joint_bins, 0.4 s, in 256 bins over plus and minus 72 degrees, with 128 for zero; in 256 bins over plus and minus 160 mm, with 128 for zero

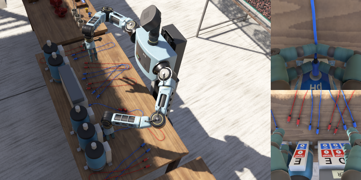R joints 65 74 -53 125 -88 105 139, 381 -290 243, 0 0 -100, 0 100 0, 112, tips 19 -66 131, 19 66 131, -19 66 131, -19 -66 131. L joints 53 51 -69 92 -113 82 128, 488 267 33, 2 0 -100, 0 100 0, 0, tips 19 5 107, 19 -6 107, -19 -12 107, -19 11 107. Torso joints 724. Base. Camera 749 1036 1626, -30 -52 -80, -90 44 5

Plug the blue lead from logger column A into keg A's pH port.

128 127 128 127 127 128 128 255 128 128 128 128 128 128 128 128 128 128 128 128 130 123 128 120 128 128 124 0 128 128 128 128 128 128 128 128 128 128 128 128 128 128 128 128
